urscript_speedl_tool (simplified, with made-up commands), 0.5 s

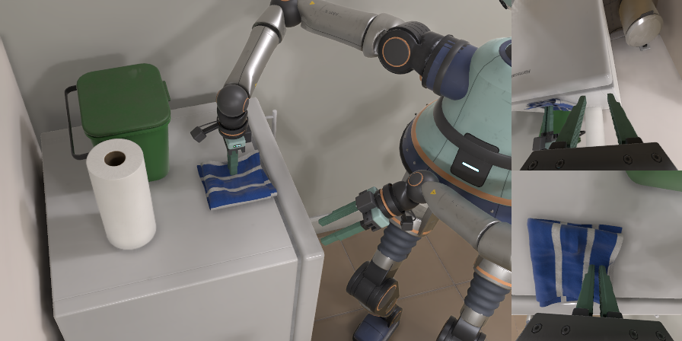R -46 1092 1008, -2 100 8, -28 -8 96, 7. L 162 1068 802, -79 62 -2, 3 0 -100, 40. Camera 1113, 1 74 67, 100 -1 0

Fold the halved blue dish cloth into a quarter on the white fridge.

right: speedl(in_tool([0.000, 0.017, 0.001, 0.07, 0.00, 0.00]), a=5)
right: rq_move(163)
left: speedl(in_tool([0.000, 0.000, 0.000, 0.00, 0.00, 0.00]), a=5)
left: rq_move(128)
